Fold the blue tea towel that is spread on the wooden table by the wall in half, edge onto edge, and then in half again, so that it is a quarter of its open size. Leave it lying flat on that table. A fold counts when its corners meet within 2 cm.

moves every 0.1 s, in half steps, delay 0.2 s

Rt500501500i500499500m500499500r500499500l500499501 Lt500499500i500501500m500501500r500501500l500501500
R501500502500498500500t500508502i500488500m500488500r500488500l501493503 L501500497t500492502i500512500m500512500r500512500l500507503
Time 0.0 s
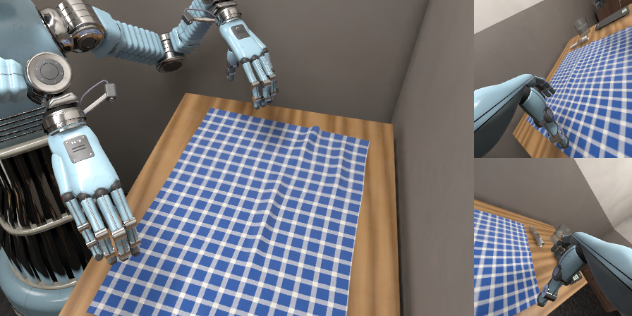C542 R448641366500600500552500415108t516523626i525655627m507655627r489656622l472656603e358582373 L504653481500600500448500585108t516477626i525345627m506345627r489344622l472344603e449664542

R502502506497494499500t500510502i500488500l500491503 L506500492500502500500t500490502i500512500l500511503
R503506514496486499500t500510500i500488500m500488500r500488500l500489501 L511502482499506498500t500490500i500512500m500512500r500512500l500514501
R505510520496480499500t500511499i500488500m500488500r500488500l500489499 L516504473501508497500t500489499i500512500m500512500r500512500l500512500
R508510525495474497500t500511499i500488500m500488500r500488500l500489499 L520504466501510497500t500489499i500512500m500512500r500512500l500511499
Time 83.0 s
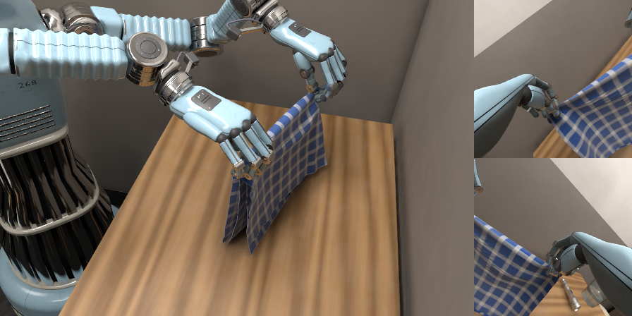C542 R503630391521598493580479443000t516575627i526591627m507593627r489590623l472593606e390583398 L541630444512599491419515556000t518424626i524408627m506409627r489410623l472407606e478639520

hold
hold
hold
hold
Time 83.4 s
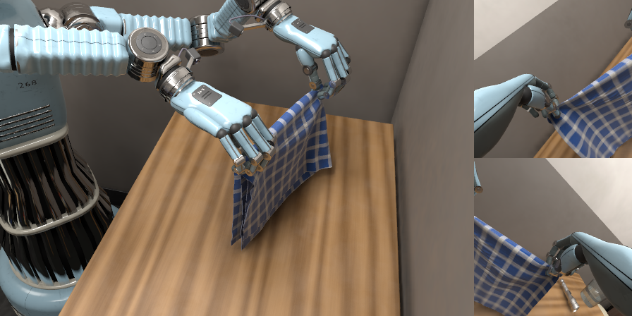C542 R504629391521597492579478443000t516575627i526591627m507593627r489590623l472593606e390583399 L542629444512599490419516557000t518424626i524408627m506409627r489410623l472407606e478638520

hold
hold
hold
hold
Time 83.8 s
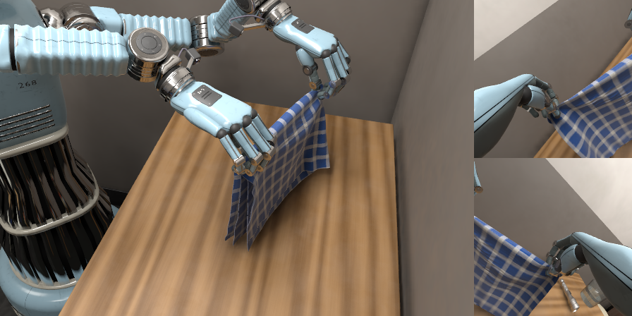C542 R504629391521597492579478443000t516575627i526591627m507593627r489590623l472593606e390583399 L542629444512599490419516557000t518424626i524408627m506409627r489410623l472407606e478638520

hold
hold
hold
hold
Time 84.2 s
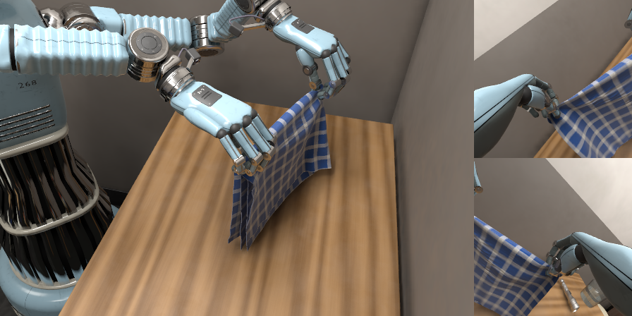C542 R504629391521597492579478443000t516575627i526591627m507593627r489590623l472593606e390583399 L542629444512599490419516557000t518424626i524408627m506409627r489410623l472407606e478638520

hold
hold
hold
hold
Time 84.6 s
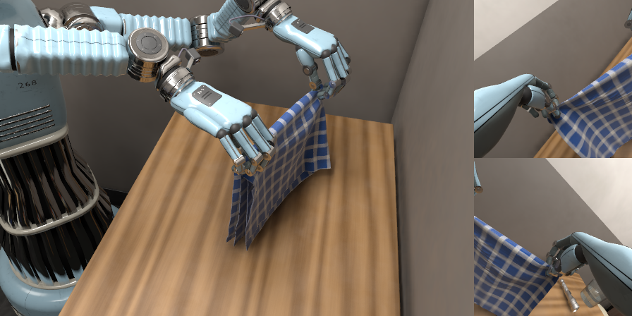C542 R504629391521597492579478443000t516575627i526591627m507593627r489590623l472593606e390583399 L542629444512599490419516557000t518424626i524408627m506409627r489410623l472407606e478638520

hold
hold
hold
hold
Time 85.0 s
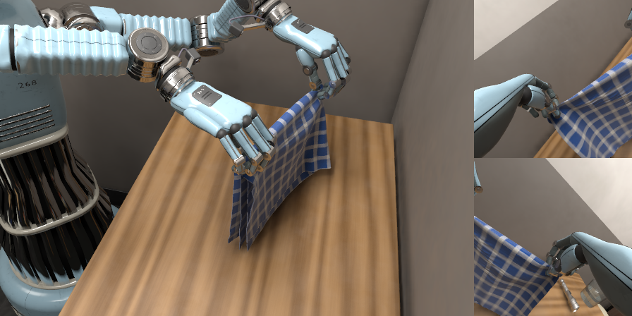C542 R504629391521597492579478443000t516575627i526591627m507593627r489590623l472593606e390583399 L542629444512599490419516557000t518424626i524408627m506409627r489410623l472407606e478638520

hold
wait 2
R508500491499500498500 L509498495499500498500
R518500483496500495500 L519498487499500496500
R530502477493498492500 L532500476496498493500
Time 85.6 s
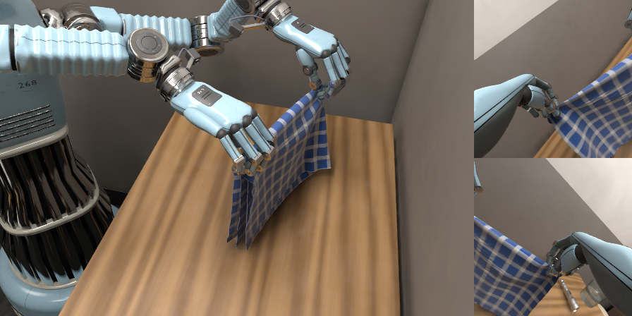C542 R504629391522597492579478443000t516575627i526591627m507593627r489590623l472593606e390583399 L542629444513599490419516557000t518424626i524408627m506409627r489410623l472407606e479638520

R538500470492498488500 L541502471493498492500
R542504467492500488500 L542504469495500491500
R540506469492500488500 L540504469495500491500
R530512475492500490500e517548507 L533510478496500493500
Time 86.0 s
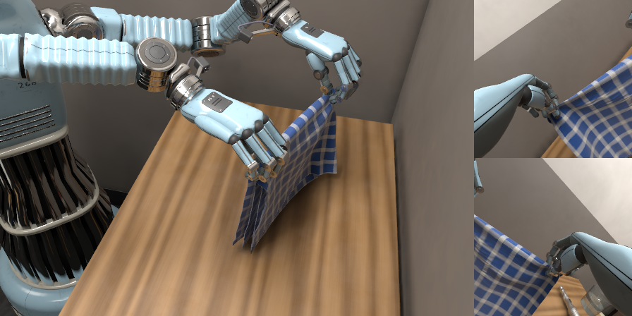C542 R513629385529595487577469445000t516575627i526591627m507593627r489590623l472593606e395590402 L551629437518598487420522556000t518424626i524408627m506409627r489410623l472407606e480638515

R518518483496500493500 L521518487496500495500
R501524496499500498500 L502524499
R483528512503500503500 L483528512501500502500
R463526523506500506500 L462526526504500505500
